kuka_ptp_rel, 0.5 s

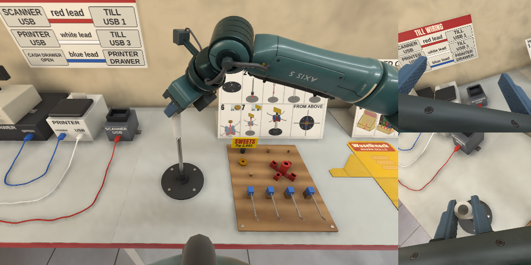R joints 90 23 -78 104 -105 67 28, 483 59 285, 36 51 -78, 82 -58 0, 21. L joints 22 36 45 143 -115 89 -19, 387 362 446, 98 -18 -7, -19 -88 -43, 110. Torso joints 408. Base. Head 0 42. Camera 113 0 543, 74 0 -67, 0 -100 0

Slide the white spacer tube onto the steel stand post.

R: PTP_REL {A1 -6.35, A2 0.56, A3 -4.14, A4 1.22, A5 -7.77, A6 -4.84, A7 1.44}
R: GRIP(0.4)
